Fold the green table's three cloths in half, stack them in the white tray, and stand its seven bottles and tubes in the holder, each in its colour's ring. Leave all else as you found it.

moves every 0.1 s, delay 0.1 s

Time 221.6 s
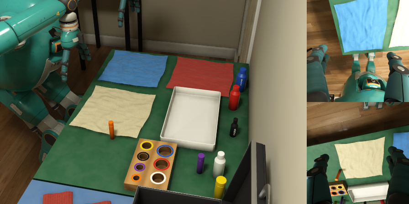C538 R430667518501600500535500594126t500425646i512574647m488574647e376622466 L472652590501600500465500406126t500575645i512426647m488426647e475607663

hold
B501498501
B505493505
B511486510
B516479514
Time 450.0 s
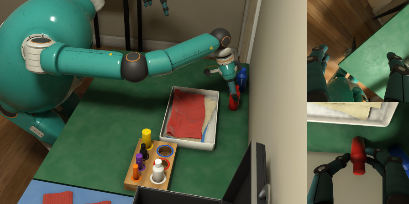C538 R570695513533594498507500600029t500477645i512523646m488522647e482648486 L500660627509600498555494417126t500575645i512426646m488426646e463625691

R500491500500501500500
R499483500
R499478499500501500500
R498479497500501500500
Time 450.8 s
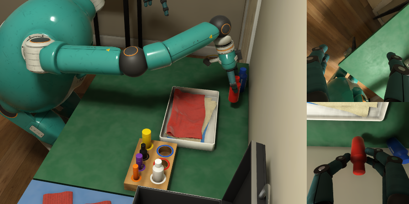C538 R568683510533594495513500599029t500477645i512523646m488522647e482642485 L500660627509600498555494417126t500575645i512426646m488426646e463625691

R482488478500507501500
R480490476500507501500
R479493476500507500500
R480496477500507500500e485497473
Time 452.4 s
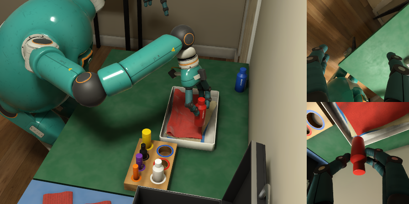C538 R532676469527595482556500583029t500477645i512523646m488522647e454640446 L500660627509600498555494417126t500575645i512426646m488426646e463625691

R477500476500509500500
R477501477500508501500
R476502478500508501500
R476502478500509501500
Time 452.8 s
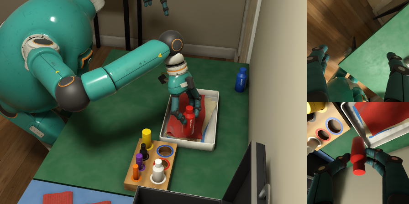C538 R523676459524595479566500575029t500477645i512523646m488522647e445639439 L500660627509600498555493417126t500575645i512426646m488426646e463625691

R477502478500509500500
R478503480500508500500
R479504481500507500500
R481505481500507501500
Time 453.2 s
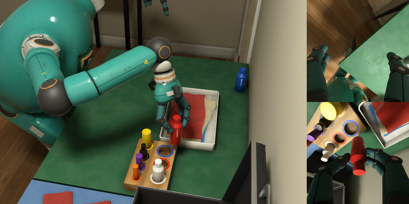C538 R513677450521595476575500566029t500477645i512523646m488522647e434638434 L500660627509600498555493417126t500575645i512426646m488426646e463625691

R483505482500507500500
R486505484500507500500
R488506486500506500500
R490509487500504501500
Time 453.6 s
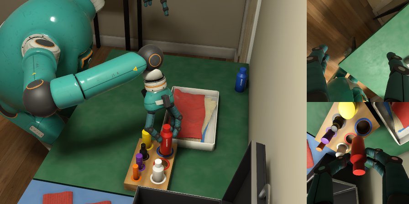C538 R506679442519595474581500558029t500477645i512523646m488522647e426637432 L500660627509600498555493417126t500575645i512426646m488426646e463625691

R492513488500503500500
R494514490500503500500
R496509494
hold
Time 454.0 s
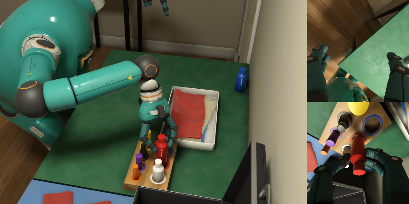C538 R503685437517595473584500554029t500477645i512523646m488522647e422637431 L500660627509600498555494417126t500575645i512426646m488426646e463625691

hold
hold
R501502500
R502503499501499500500
R502504499
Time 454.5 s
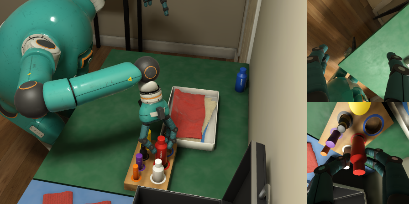C538 R503685437517595473584501554029t500477645i512523646m488522647e421637430 L500660627509600498555494417126t500575645i512426646m488426646e463625691

R502503499501500499500
hold
hold
R500500500
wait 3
R499501500
R499502500
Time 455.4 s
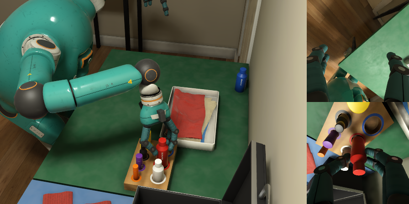C538 R503687437518595474584499555029t500477645i512523646m488522647e421637430 L500660627509600498555494417126t500575645i512426646m488426646e463625691

R500502500
R500503500
R500504500
R500505500
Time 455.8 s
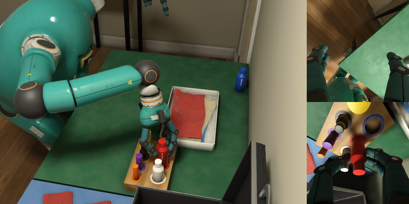C538 R503688437518595474584499555029t500477645i512523646m488522647e421637430 L500660627509600498555494417126t500575645i512426646m488426646e463625691

R500504500
R500503500
hold
hold
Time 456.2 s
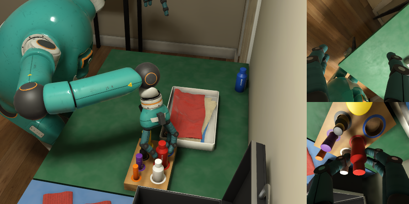C538 R503689437518595474584499555029t500477645i512523646m488522647e421638430 L500660627509600498555494417126t500575645i512426646m488426646e463625691

R500499500
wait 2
R500502500
R500505500
R500507500
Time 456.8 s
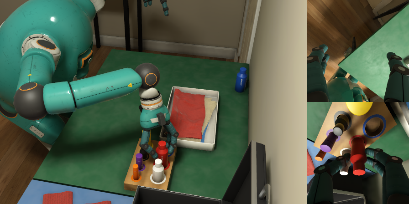C538 R503690437518595474584499555029t500477645i512523646m488522647e421638430 L500660627509600498555494417126t500575645i512426646m488426646e463625691

R500507500
R500506500
R500504500
R500503500
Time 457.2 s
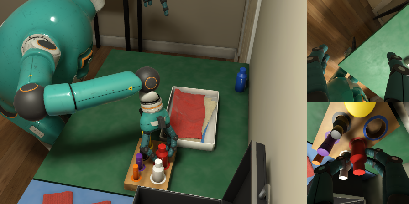C538 R503693437518595474584499555029t500477645i512523646m488522647e421639430 L500660627509600498555494417126t500575645i512426646m488426646e463625691

hold
R500501500
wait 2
Rt500504499i500497499m500496499
Rt500499500i500499500m500499500
Rt500498500i500502500m500502500
Rt500497500i500503500m500503500
R500501500t500497500i500504500m500504500
Rt500494500i500506500m500507500
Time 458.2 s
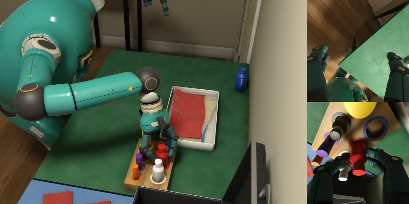C538 R503693437518595474584499555033t500475645i512524646m488524647e421639430 L500660627509600498555494417126t500575645i512426646m488426646e463625691

hold
hold
hold
hold
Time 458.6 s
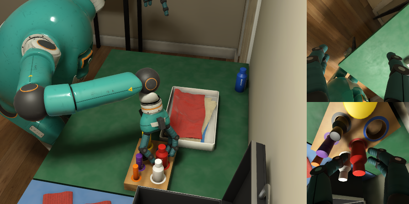C538 R503694437518595474584499555045t500469645i512530646m488531647e421639430 L500660627509600498555494417126t500575645i512426646m488426646e463625691

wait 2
R500491500
R500482500
R500476500
R500475500
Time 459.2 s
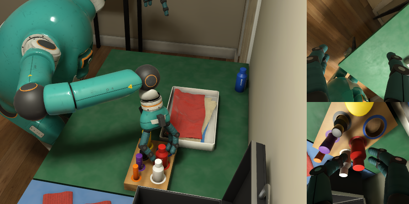C538 R503690437518595474584499555045t500469645i512530646m488531647e421638430 L500660627509600498555494417126t500575645i512426646m488426646e463625691

R500476500e502492502
R500480500
R500487500
hold
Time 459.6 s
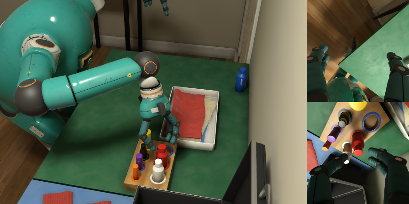C538 R503680437518595474584499555045t500469645i512530646m488531647e421635431 L500660627509600498555494417126t500575645i512426646m488426646e463625691

hold
hold
R506499508500497500500t500491500i500509500m500508500
R512498516499495499500
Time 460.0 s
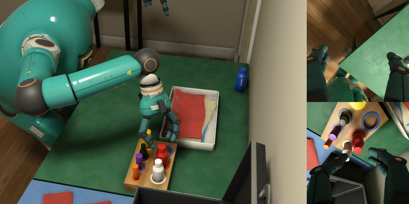C538 R504679437518595474584499555045t500469645i512530646m488531647e422635431 L500660627509600498555494417126t500575645i512426646m488426646e463625691

R516497521499494499500
R517497522499494499500
R518497524499493499500
R518498525499493499500
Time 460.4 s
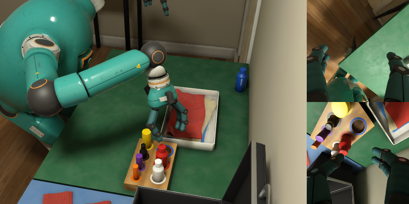C538 R510677446521594475578499562061t500460645i512539646m488538647e429637432 L500660627509600498555494417126t500575645i512426646m488426646e463625691

R520498527500493498500
R521498528500492498500
R522498529499492498500
R522498530499492499500e525500513
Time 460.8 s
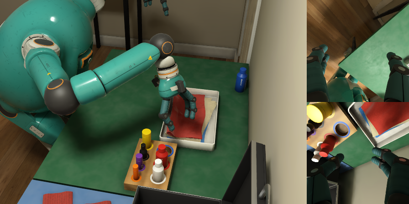C538 R519677458526594477571498571062t500460645i512539646m488539647e438639436 L500660627509600498555494417126t500575645i512426646m488426646e463625691

R523498532499491499500
R524498532499491498500
R525499532499491498500
R525500533499490498500
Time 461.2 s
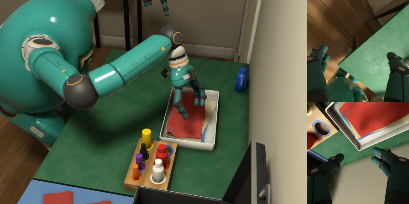C538 R529676472531593479561497579062t500460645i512539646m488539647e449639442 L500660627509600498555494417126t500575645i512426646m488426646e463625691

R525500534499490498500
R525500534499491498500
R525500534499491498500
R525500534499490498500e522500523
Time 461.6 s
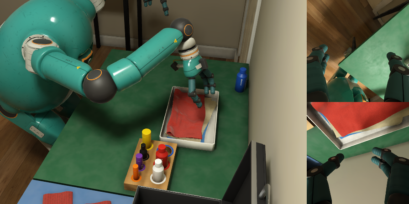C538 R540676487536592482549497587062t500460645i512539646m488539647e460641451 L500660627509600498555494417126t500575645i512426646m488426646e463625691

R526500534499490497500e521499524
R526501534499491497500e520500525
R525502534499491498500e518499526
R525502533499491498500
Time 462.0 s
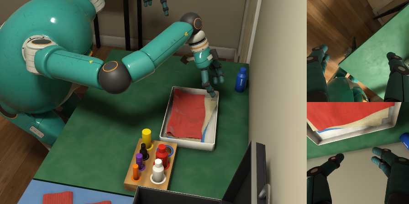C538 R551676502541590486536498593062t500460645i512539646m488539647e470641461 L500660627509600498555494417126t500575645i512426646m488426646e464626691

R525503533499491498500
R524506532499491498500
R524503532500491498500
R523504531500491498500
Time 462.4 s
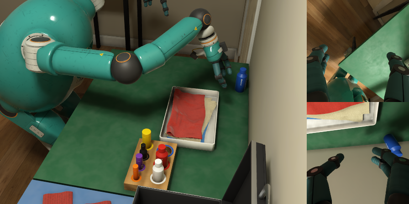C538 R561678516544589491524498597062t500460645i512539646m488539647e477641474 L500660627509600498555494417126t500575645i512426646m488426646e463624691

R522505529499492498500
R521505528499492498500
R521504528499492498500
R520504526499493498500
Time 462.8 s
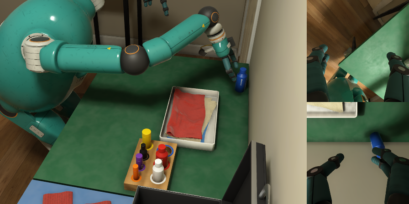C538 R570680529547588496511499599062t500460645i512539646m488539647e482642487 L500660627509600498555494417126t500575645i512426646m488426646e463624691

R518504524499493498500
R517504523500493498500
R516504522500494498500
R514504519500495499500
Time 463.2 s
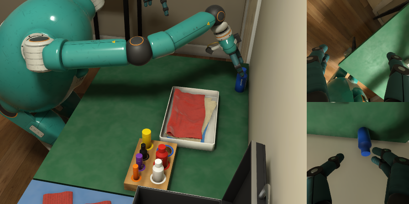C538 R578682539549587500501500600062t500460645i512539646m488539647e485643501 L500660627509600498555494417126t500575645i512426646m488426646e463624691

R509502511500497499500
hold
hold
hold
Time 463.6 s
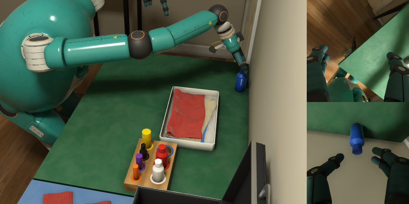C538 R581683543550587501497500600062t500460645i512539646m488539647e485642511 L500660627509600498555494417126t500575645i512426646m488426646e463624691

R501504500
R501508500
R501512499
R501513499
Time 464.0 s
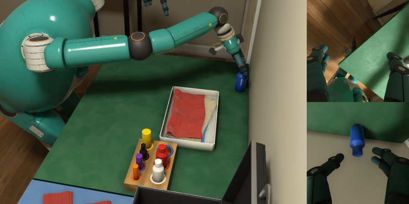C538 R581685543550587501497500600062t500460645i512539646m488539647e485643510 L500660627509600498555494417126t500575645i512426646m488426646e463624691

R501514499
R501514500
R501513500
R501513499
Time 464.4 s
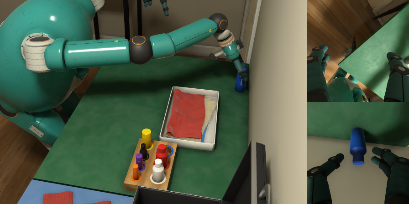C538 R582691543550587501498500600062t500460645i512539646m488539647e485647510 L500660627509600498555494417126t500575645i512426646m488426646e463624691

R501512499
R501510500
R501505500
R500502499
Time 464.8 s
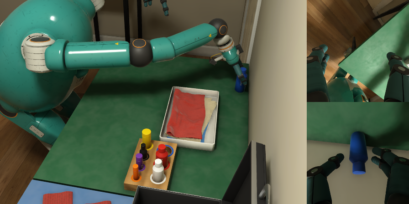C538 R582696543550587501497500600062t500460645i512539646m488539647e485649510 L500660627509600498555494417126t500575645i512426646m488426646e463624691

hold
hold
Rt500504500i500496500m500496500
Rt500505500i500495500m500495500
Rt500505500
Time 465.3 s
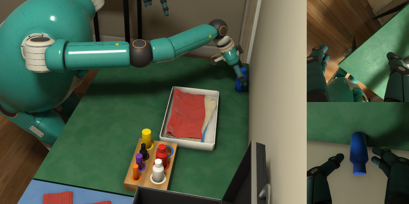C538 R582696542550587501497500600061t500460645i512539646m488538647e485650510 L500660627509600498555494417126t500575645i512426646m488426646e463624691

Rt500505500i500495500m500495500
Rt500505500i500495500m500495500
Rt500505500i500495500m500494500
Rt500505500i500495500m500494500
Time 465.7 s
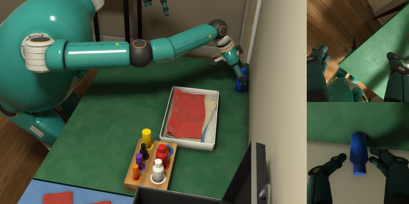C538 R582696542550587501498500600049t500467645i512533646m488532647e485650510 L500660627509600498555494417126t500575645i512426646m488426646e463624691

Rt500505500i500495500m500494500
Rt500505500i500495500m500494500
Rt500505500i500495500m500494500
Rt500505500i500495500m500494500
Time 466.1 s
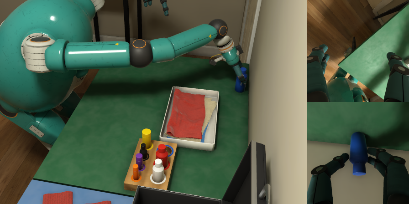C538 R582696542550587501498500600038t500472645i512528646m488526647e485650510 L500660627509600498555494417126t500575645i512426646m488426646e463624691

Rt500501500i500499500m500498499
Rt500505498i500497499m500496498
Rt500508497i500495498m500494497
Rt500510497i500494498m500493498
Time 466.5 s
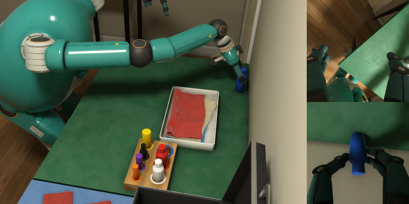C538 R582696542550587501498500600034t500474645i512526647m488524647e485650510 L500660627509600498555494417126t500575645i512426646m488426646e463624691

hold
Ri500494499
hold
Rt500508498
R500498501
R499491500499501500500
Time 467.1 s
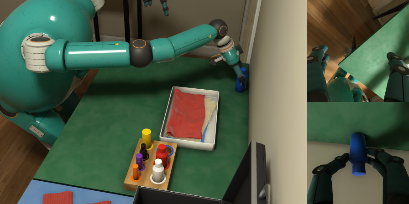C538 R582696542550587501498500600033t500475645i512526646m488524646e485650510 L500660627509600498555494417126t500575645i512426646m488426646e463624691

R498483500
R496478499500501499500
R495479498501502500500
R493481496500503500500e500488490
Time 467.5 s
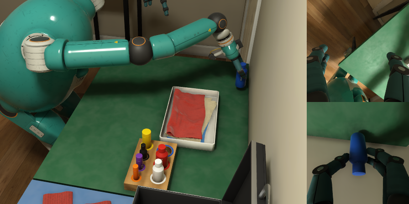C538 R581689542550586500499500600033t500475645i512526646m488524646e485647509 L500660627509600498555494417126t500575645i512426646m488426646e463624691

R491482494500504500500e499488485
R487483489500505500500
R483484485500506501500
R480486481500507501500
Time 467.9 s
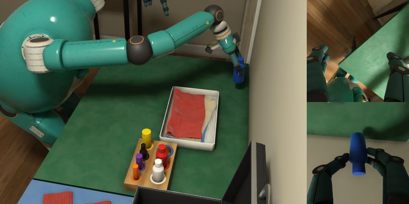C538 R577681539550586497506500600033t500475645i512526646m488524646e485642502 L500660627509600498555493417126t500575645i512426646m488426646e463625691

R479488478500507500500
R479491476500507500500
R479495477500507501500
R480498478500507501500
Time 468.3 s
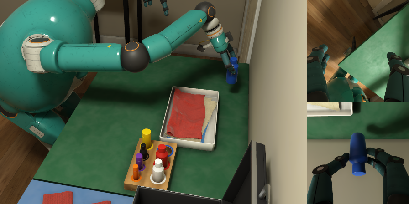C538 R568676529550586492516500599033t500475645i512526646m488524646e482641489 L500660627509600498555493417126t500575645i512426646m488426646e463625691

R480499477500507501500
R479500476500507500500
R479500475500507500500e488499473
R479500474500508501500e487496475
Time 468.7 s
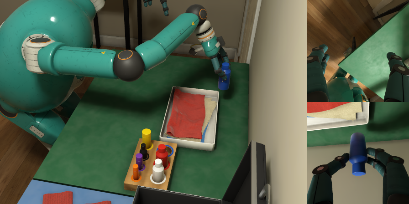C538 R559676519549586487526500597033t500475645i512526646m488524646e478641477 L500660627509600498555493417126t500575645i512426646m488426646e463625691

R478499474500508501500
R478499474500507500500
R478501472500507501500
R479500472500508501500
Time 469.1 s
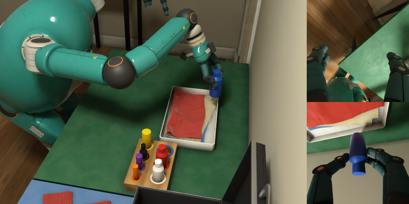C538 R550676507547586482537500593033t500475645i512526646m488524646e473640466 L500660627509600498555493417126t500575645i512426646m488426646e463625691

R478499472500508500500
R478499473500507500500
R478500472500507501500
R478500472500508501500
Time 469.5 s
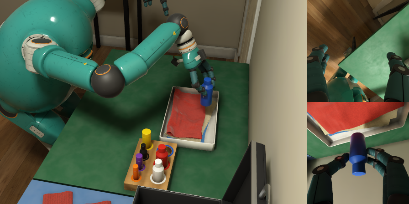C538 R541675495544587477547500588033t500475645i512526646m488524646e465640456 L500660627509600498555494417126t500575645i512426646m488426646e463625691

R478500473500508500500
R479500474500507500500
R479500474500507501500e480496484
R478500475500508501500e480496485
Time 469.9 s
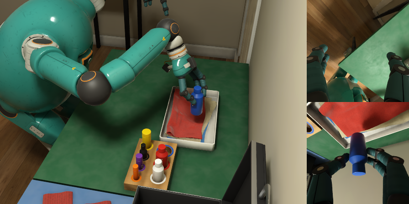C538 R531675483541587472556500583033t500475645i512526646m488524646e457640448 L500660627509600498555493417126t500575645i512426646m488426646e463625691

R477501476500508500500e477496484
R477502476500508500500
R477502477500507501500
R478503478500507501500
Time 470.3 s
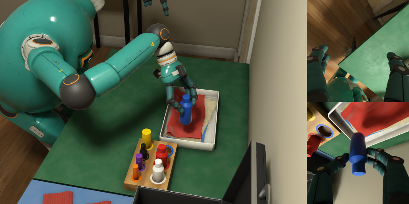C538 R522676472538587468565500576033t500475645i512526646m488524646e447639441 L500660627509600498555494417126t500575645i512426646m488426646e463625691

R479503478500507500500
R481504479500507500500
R482505480500507500500
R485506481500507501500
